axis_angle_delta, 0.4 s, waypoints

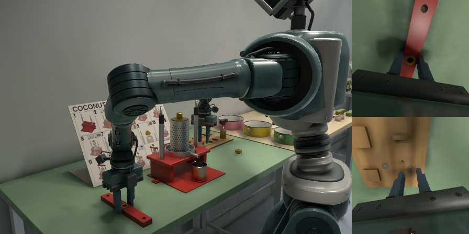R 425 -374 40, 0 0 -100, -100 9 0, 27. L 447 246 14, 0 0 -100, -35 -94 0, 32. Base. Camera -38 929 485, 41 -88 -24, -91 -42 0

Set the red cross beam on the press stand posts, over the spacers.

right position: 0.0 0.0 0.0; rotation: 0.88 0.14 0.45 0.2
left position: -0.8 -0.3 1.7; rotation: 0.03 -0.84 -0.54 0.2; gripper: 2.3
base: 0.0 0.0 0.0
